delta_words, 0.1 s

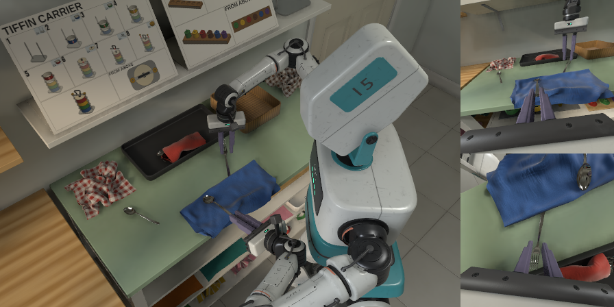R -9 1106 1030, 0 100 0, -98 0 -18, 24. L 23 1090 719, -61 37 70, 75 0 66, 12. Base. Camera 1942, 0 74 67, 100 0 0

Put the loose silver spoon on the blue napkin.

R right 0 L right 2 down 8 near 2 tipnear 2 tipright 2 close 2 B500500500
